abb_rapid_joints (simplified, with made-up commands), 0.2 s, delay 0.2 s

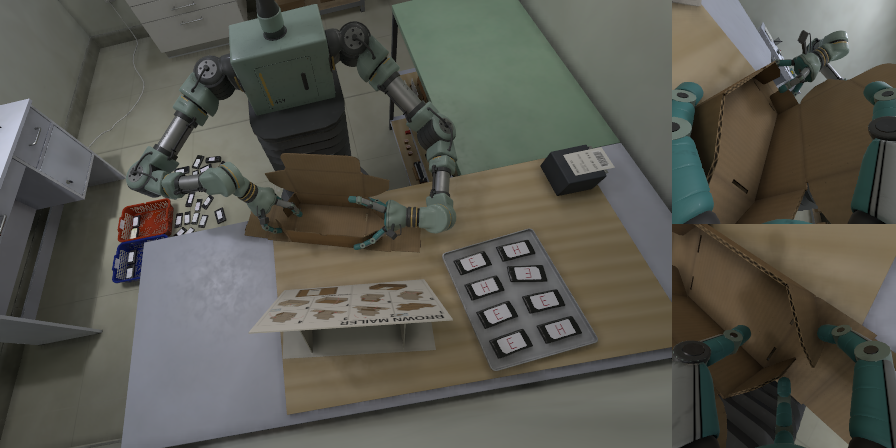R joints 69 48 -73 127 -127 84 -20, 427 -103 895, 15 45 -88, -28 -83 -48, 85, tips 0 -50 147, 44 25 147, -43 25 147. L joints 55 36 -55 65 -69 106 -125, 500 114 938, -32 -94 -9, -3 -9 100, 142, tips 0 95 138, 83 -49 138, -82 -48 138. Torso joints 326. Base. Camera 926 90 1785, -44 -4 -90, 17 98 -13
T_ROB_R: MoveAbsJ [69.2,48.1,-72.7,126.9,-126.9,84.1,-19.9], v10, fine, tool0;
T_ROB_R: g_MoveTo 84.8;
T_ROB_R: Set_thumb [0.0,-50.4,146.8];
T_ROB_R: Set_index [44.0,25.2,146.9];
T_ROB_R: Set_middle [-43.3,25.3,146.8];
T_ROB_L: MoveAbsJ [54.5,36.1,-55.0,65.4,-69.2,106.1,-125.2], v10, fine, tool0;
T_ROB_L: g_MoveTo 142.1;
T_ROB_L: Set_thumb [0.0,95.3,138.4];
T_ROB_L: Set_index [82.7,-48.7,138.1];
T_ROB_L: Set_middle [-81.9,-48.3,138.1];
Set_torso [326.3];
Set_base [0.0,0.0,0.0];

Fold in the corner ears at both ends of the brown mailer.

T_ROB_R: MoveAbsJ [48.0,60.5,-59.6,127.9,-111.0,50.8,-29.0], v500, fine, tool0;
T_ROB_R: Set_thumb [0.0,-50.5,146.2];
T_ROB_R: Set_index [43.4,25.1,146.5];
T_ROB_R: Set_middle [-43.3,25.7,146.6];
T_ROB_L: MoveAbsJ [53.9,36.2,-54.7,65.5,-68.9,105.8,-125.1], v20, fine, tool0;
T_ROB_L: Set_thumb [0.0,95.2,138.4];
T_ROB_L: Set_index [76.4,-49.0,141.1];
T_ROB_L: Set_middle [-78.1,-49.1,140.2];
Set_base [0.1,0.1,0.0];
